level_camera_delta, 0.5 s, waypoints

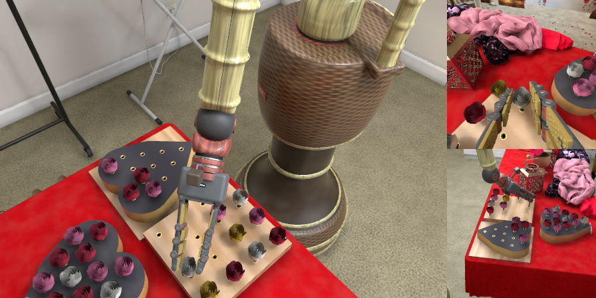R -63 651 271, -18 60 -78, -97 0 22, 31. Camera 747, 0 76 65, 100 0 0

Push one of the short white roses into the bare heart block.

R459451564499508500495
